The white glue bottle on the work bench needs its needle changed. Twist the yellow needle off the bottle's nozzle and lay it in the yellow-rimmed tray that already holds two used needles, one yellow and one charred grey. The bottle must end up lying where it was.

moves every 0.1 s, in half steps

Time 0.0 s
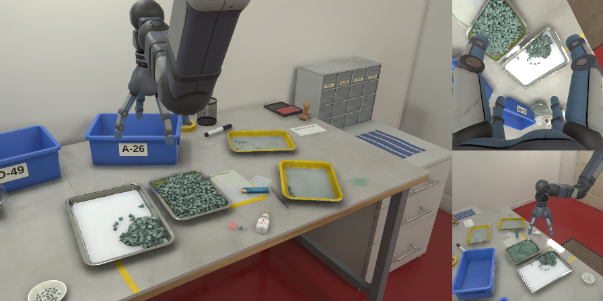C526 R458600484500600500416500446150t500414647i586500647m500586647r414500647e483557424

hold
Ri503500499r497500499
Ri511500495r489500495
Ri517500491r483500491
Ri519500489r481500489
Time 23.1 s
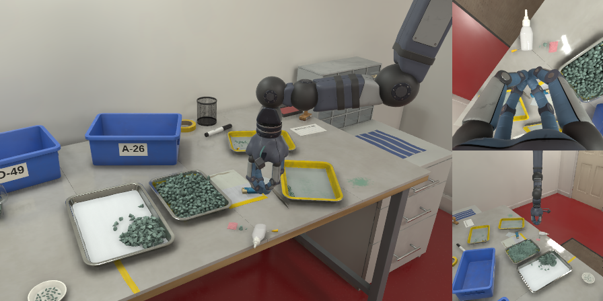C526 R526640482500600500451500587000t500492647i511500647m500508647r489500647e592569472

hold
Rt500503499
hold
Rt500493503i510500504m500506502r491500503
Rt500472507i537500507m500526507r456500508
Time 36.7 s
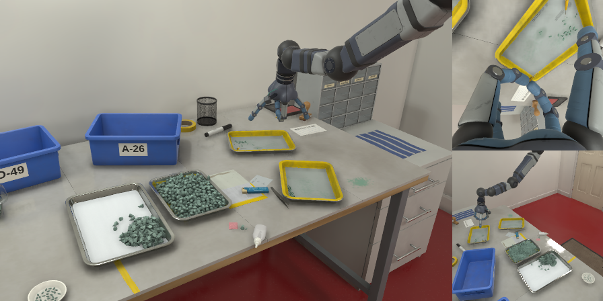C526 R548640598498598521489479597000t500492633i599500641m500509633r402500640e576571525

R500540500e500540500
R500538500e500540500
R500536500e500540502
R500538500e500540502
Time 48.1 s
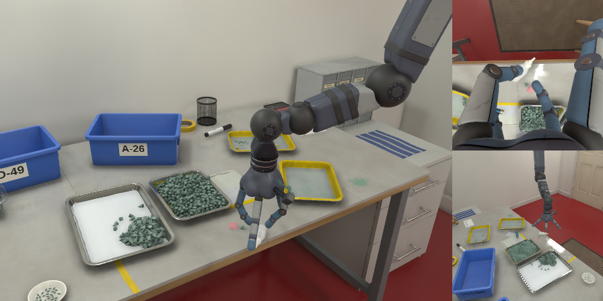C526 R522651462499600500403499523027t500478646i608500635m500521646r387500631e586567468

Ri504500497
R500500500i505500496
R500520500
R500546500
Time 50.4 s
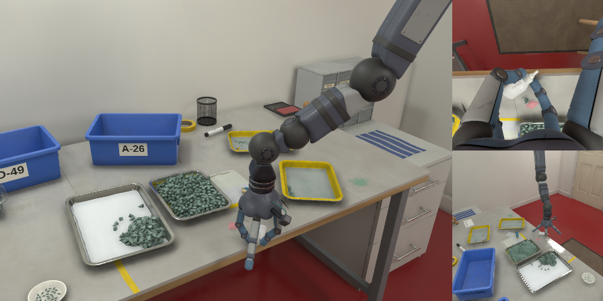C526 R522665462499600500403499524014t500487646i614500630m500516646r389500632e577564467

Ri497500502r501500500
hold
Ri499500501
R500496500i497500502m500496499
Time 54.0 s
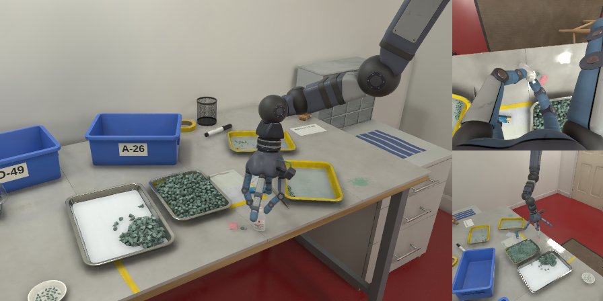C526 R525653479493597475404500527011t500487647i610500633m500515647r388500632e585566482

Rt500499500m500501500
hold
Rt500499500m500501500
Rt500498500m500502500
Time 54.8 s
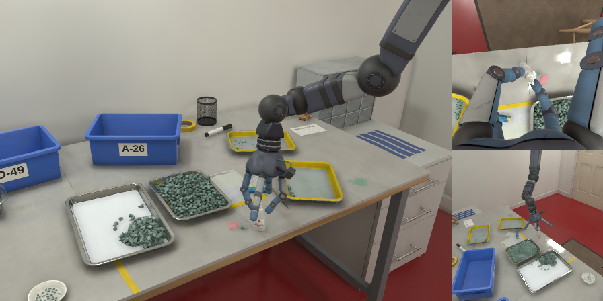C526 R525653479493597475404500527022t500481647i611500632m500519647r388500632e585566482

Ri503500497r497500497
Ri502500498
Ri502500498r496500496
hold
Ri503500498
Ri504500496r498500498
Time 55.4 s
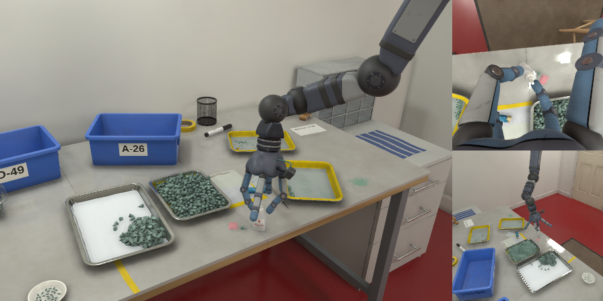C526 R525653479493597475404500527024t500480647i610500633m500520647r388500632e585566482

Rt500491503i501500499m500509503r501500501
Rt500469506i490500507m500531506r510500507
Rt500452504i479500513m500552503r519500511
Rt500449498i476500514m500556497r522500512
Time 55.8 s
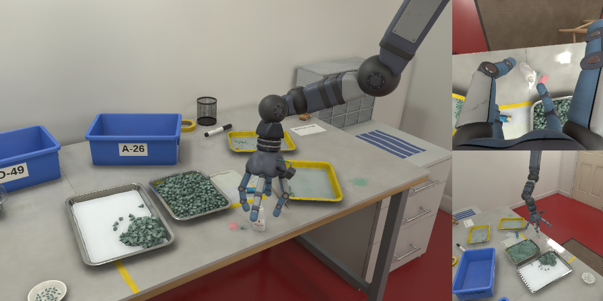C526 R525653479493597475404500527059t500462652i608500635m500537652r394500636e585566482

Rt500464495i482500509m500540494r516500508
Rt500479494
Rt500489497
hold
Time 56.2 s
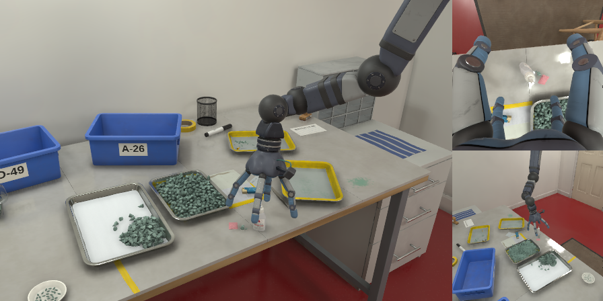C526 R525653479493597475404500527150t500415647i586500646m500585647r413500646e585566482

Rt500501499i498500500r502500500
R500498500502508498500t500512500i495500500m500497499r505500500
R500496498505522495500t500513500i492500500m500493500r508500500
R499496496507528495500t500511500i490500500m500490500r509500500
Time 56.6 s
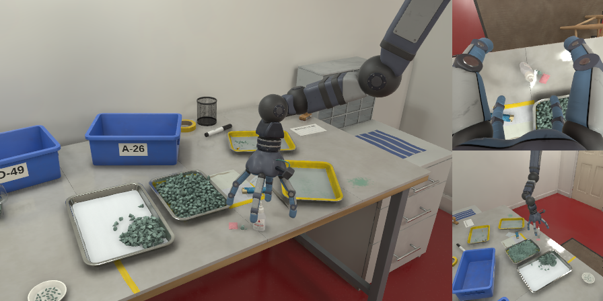C526 R525652479493597477405500531147t500420647i582500647m500583647r417500647e586567481

R499496496507530495500t500507500i490500500m500490500r510500500
R500494498509530494500t500506500i490500500m500489500r511500500
R500494498509530494500i489500500m500490500r511500500
R500494498509530492500t500504500i489500500m500489500r511500500
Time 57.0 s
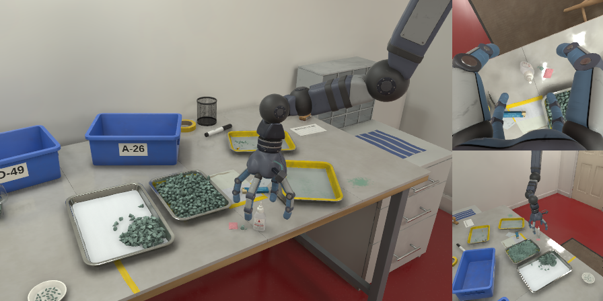C526 R525651478493599485416502554121t500431647i568500647m500569647r431500647e589568478

R498494498507530493500t500505500i488500500m500489500r511500500
R497494496507530495500t500506500i488500500m500489500r511500500
R498494498509530494500t500507500i488500500m500489500r511500500
R499496496509530492500t500508500i488500500m500489500r512500500
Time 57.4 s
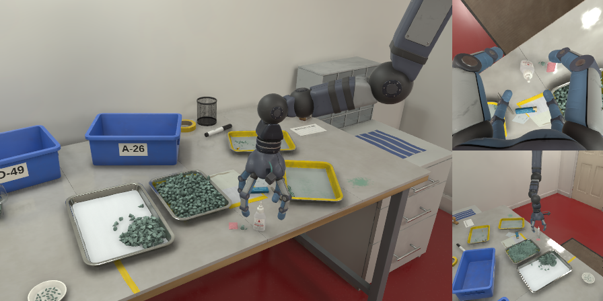C526 R525650478495600492430502572102t500438647i555500647m500556647r444500647e590568475

R497494496509530494500t500508500i488500500m500489500r512500500
R498494498509528494500t500509500i488500500m500488500r512500500
R500494498509528494500t500508500i488500500m500488500r512500500
R498496498505520495500t500509500i488500500m500488500r512500500
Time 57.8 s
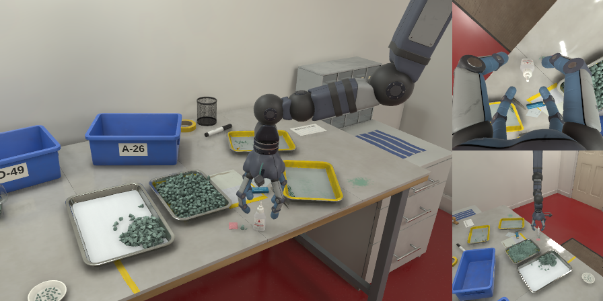C526 R524649478499600499448500585078t500448647i541500647m500543647r458500647e589568472

R500498498502510498500t500510500i488500500m500488500r512500500
Rt500511500i488500500m500488500r512500500
Rt500511500i488500500m500488500r512500500
Rt500511500i489500500m500488500r512500500
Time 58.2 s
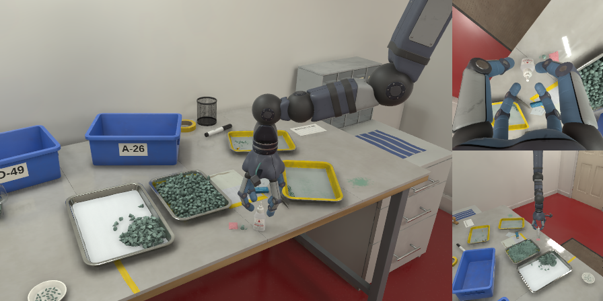C526 R524649478500600500452500588052t500461647i527500647m500529647r471500647e589568472

Rt500511500i494500500m500493500r506500500
Rt500511499i496500499m500494499r505500499
Rt500511499
Rt500503499i495500498m500494498r506500498
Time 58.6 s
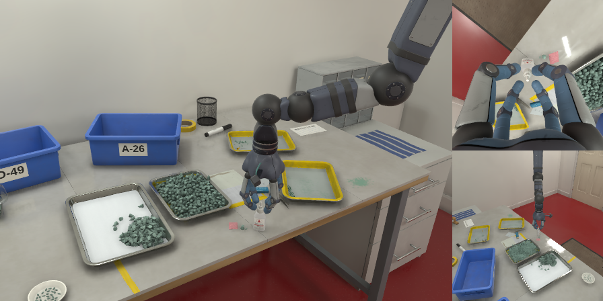C526 R524649478500600500451500587030t500474646i521500646m500521647r479500647e589568472

Rt500509496i483500493m500483492r517500492
Rt500501500i500500501m499500500r501500500
Rt500502501i504500502m500504502r496500502
Rt500500502
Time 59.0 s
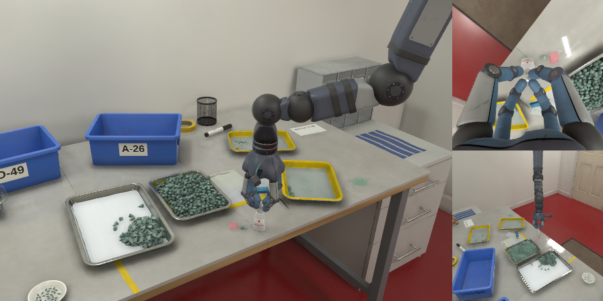C526 R524649478500600500451500587021t500479646i516500645m500516645r485500645e589568472

Rt500502499i497500498m500497499r503500499
Rt500510495i484500492m500484492r516500492
Rt500501501i502500501m500502501r498500501
hold
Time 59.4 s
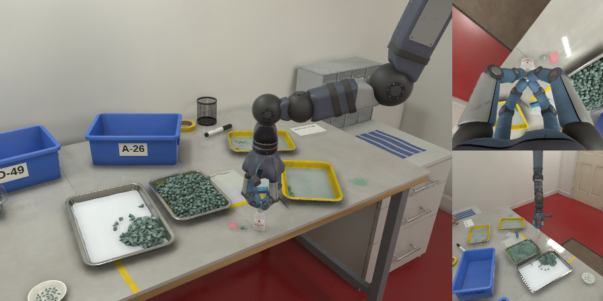C526 R524649478500600500451500587009t500485644i510500642m500510643r490500642e589568472

Rm500509504r490500504
Ri504500501r496500501
R500500500500494500500t500497500i504500500m500504500r496500500
R500502500500488500500
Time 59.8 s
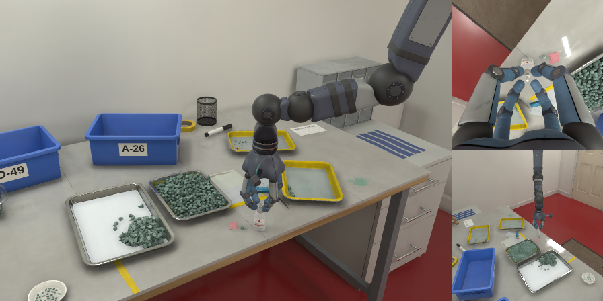C526 R524649478500600500450500587023t500480647i520500646m500519647r480500646e589568472

R502504500500488500500
R502506500
R500510500
R498516500
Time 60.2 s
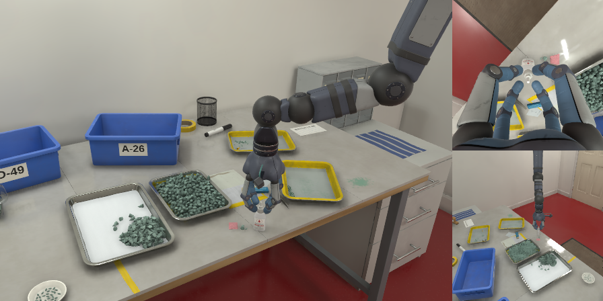C526 R524650478500600500445500584028t500478647i522500646m500522647r478500646e588568472

R500514500
hold
hold
R500500500t500502500i498500500m500498500r501500500
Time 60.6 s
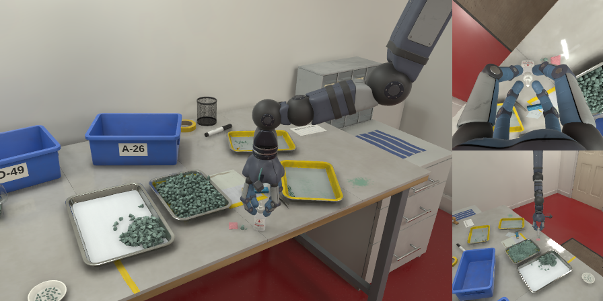C526 R524652478500600500446500584028t500478647i522500646m500522647r478500646e588568472

Rt500505500i495500500m500495500r504500500
Rt500505500
Rt500505500i495500500m500495500r504500500
Rt500505500i495500500m500495500r505500500
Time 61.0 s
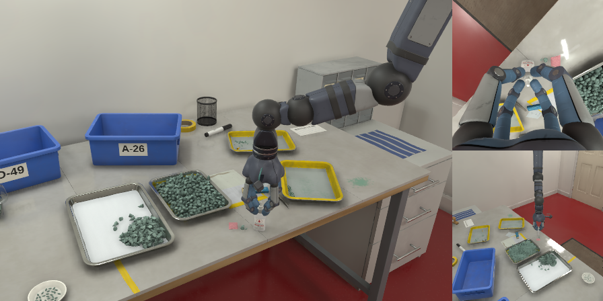C526 R524652478500600500446500584017t500484647i517500647m500517647r482500646e588568472

Rt500505500i495500500m500495500
Rt500505500i495500500m500495500r505500500
Rt500500499i499500500m500499500r505500500
Rr503500500
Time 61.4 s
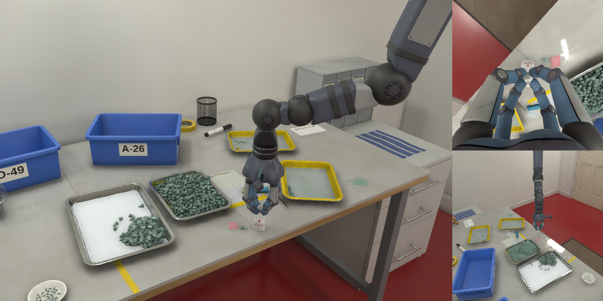C526 R524652478500600500446500584014t500485647i515500648m500515648r486500647e588568472

Rt500504498i496500498m500495497r502500498
Rm500495498
Rr501500499
Rr502500499
Rt500503499
hold
R500500498
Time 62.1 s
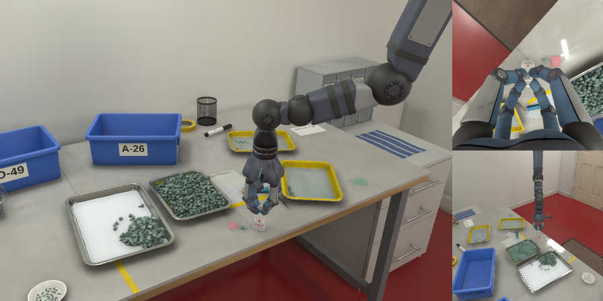C526 R524652478500600500446500584013t500486647i515500647m500515648r485500647e588568472

R499498494500508500500
R498496490500514500500
R499500492
R500504498
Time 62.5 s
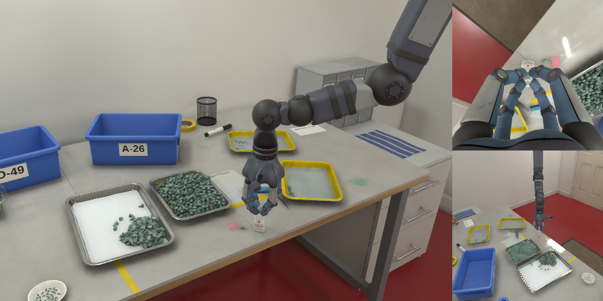C526 R524652476500600500451500587013t500486647i515500647m500515648r485500647e588568472

R502504512
R506504521
R509506529
R512508530
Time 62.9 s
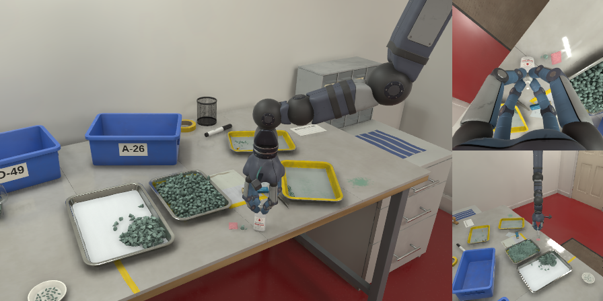C526 R525652479500600500451500587013t500486647i514500647m499515648r485500647e588568473

R512510532
R512514532
R510518533
R512522530
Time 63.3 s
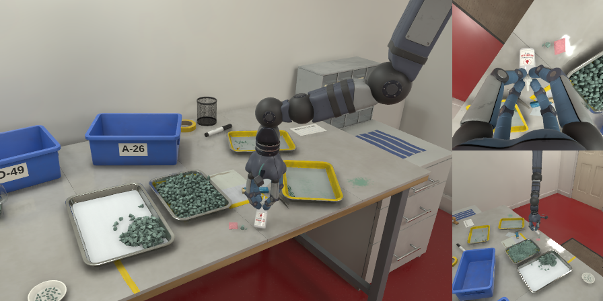C526 R527654487499600500451500587015t500487647i514500646m500517649r482500648e589568475

R511526526t500502499i498501499m501492496r506500497
R508526523i498500499r506500497
R503522518t500501500m500498499r502500500
R504518513t500501500i499500500
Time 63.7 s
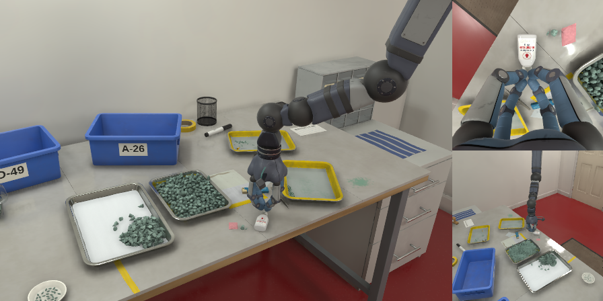C526 R528659491500600500451500587006t500489646i512500645m500510645r488500645e587568476

R503510508t500502500i499500501m500499501
Rt500504500i497500501m500497501r503500501
Rr504500501
Rt500505500i495500500m500495500r505500500
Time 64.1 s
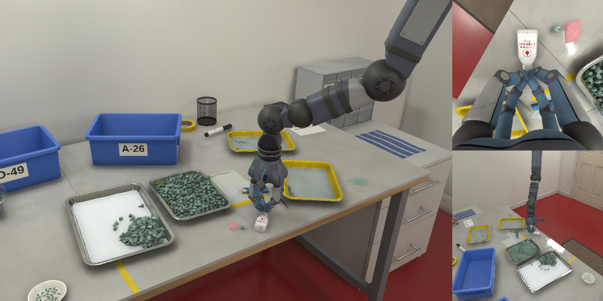C526 R529661493500600500451500587003t500491647i511500647m500510647r489500647e587567477

Rt500497500i501500500m500502500r500500499
Rt500493499i505500499m500506499r495500499
Rt500489499i508500499m500509499r492500499
Rt500489500i511500500m500512500r489500500
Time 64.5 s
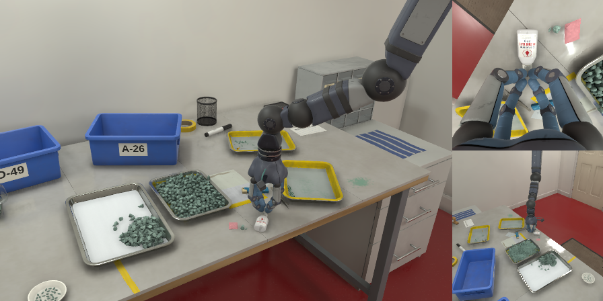C526 R529661493500600500451500587009t500487647i512500647m500512647r487500647e587567477

Rt500490500i511500500m500512500r489500500
Rt500493500i508500500
hold
hold
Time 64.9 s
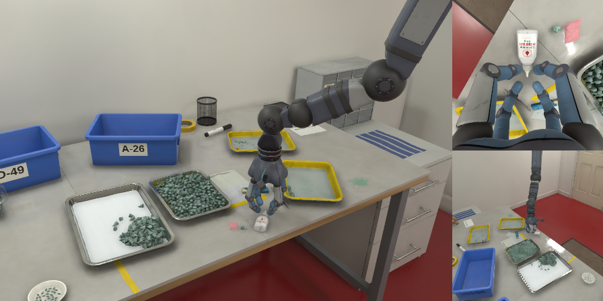C526 R529661493500600500451500587033t500475647i524500646m500524646r476500646e587567477

R498496500
R498480500
R500460500
R502444500
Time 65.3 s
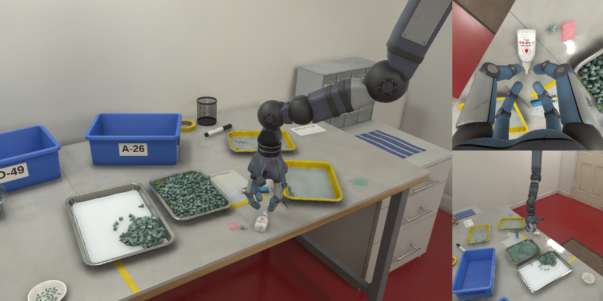C526 R529656493500600500451500587035t500475647i525500647m500525646r475500646e589568476

R502438500500502502500
R508448497504502511500
R517460495508500521500
R523466494509500527500
